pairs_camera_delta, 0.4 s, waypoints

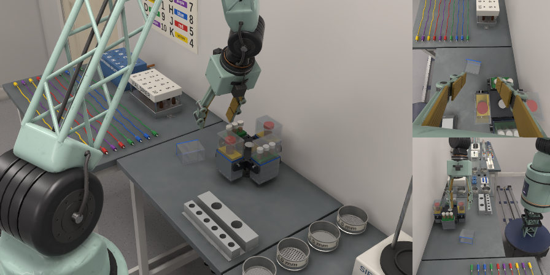R 29 -60 1436, -20 56 80, 90 -21 38, 89. Camera 913, 1 -84 -54

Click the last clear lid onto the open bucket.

position x=-65 y=+19 z=+55 rotation rx=-7.2 ry=+5.0 rz=-1.6 grip=+1
